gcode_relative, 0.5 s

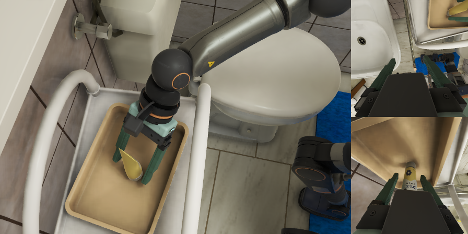R 585 139 808, 20 54 -82, -93 36 0, 62. L 439 372 1015, 0 0 -100, 0 -100 0, 80. Camera 445 314 1511, 12 -39 -91, -96 -28 0

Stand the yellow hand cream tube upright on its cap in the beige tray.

T1 G91 G1 X-1.9 Y-6.9 Z8.6 A0.0 B0.0 C0.0 S67.6
